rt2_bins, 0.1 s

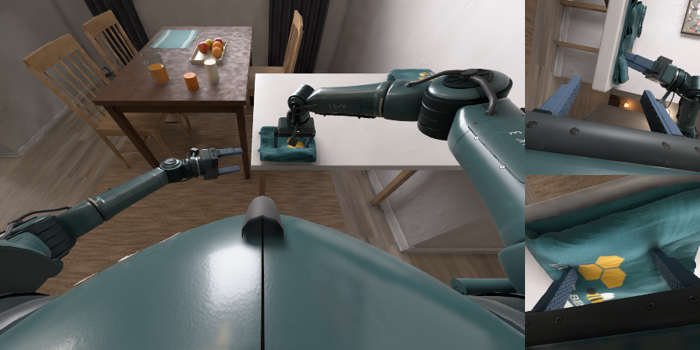R 592 -108 802, 20 -1 -98, 0 100 -1, 108. L 515 89 796, 37 -91 -20, 0 -21 98, 85. Base. Head 0 54. Camera 102 0 1285, 58 0 -81, 0 -100 0

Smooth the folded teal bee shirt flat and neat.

0 128 128 129 128 128 128 5 124 127 128 124 129 131 58 128 128 128 128 128
